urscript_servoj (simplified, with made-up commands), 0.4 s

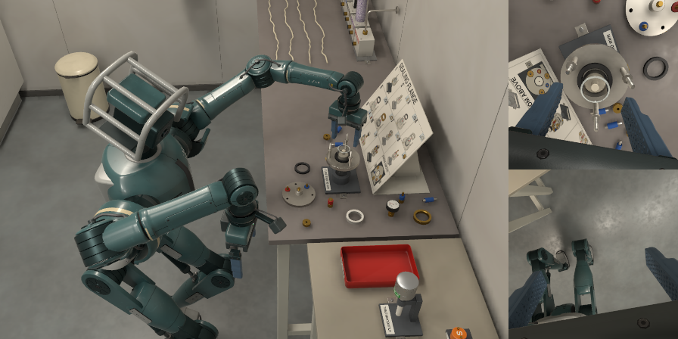R joints -16 140 42 91 -42 101 -148, 388 -278 358, 0 0 -100, 0 -100 0, 110. L joints 118 42 -113 64 -70 96 -92, 556 348 201, 1 0 -100, -94 35 -1, 66. Torso joints 247. Base. Camera 615 -1007 1337, -19 70 -69, 97 23 -3
right: servoj([-0.2862, 2.4351, 0.7312, 1.5818, -0.7280, 1.7697, -2.5881])
right: rq_move(0)
left: servoj([2.0655, 0.7390, -1.9751, 1.1113, -1.2226, 1.6725, -1.6071])
left: rq_move(102)
set_torso([0.247])
set_base([0.000, 0.000, 0.0000])

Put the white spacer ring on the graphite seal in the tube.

left: servoj([2.0159, 0.5581, -1.9301, 1.0696, -1.1956, 1.6539, -1.4575])
left: rq_move(82)
set_base([0.000, 0.000, 0.0003])
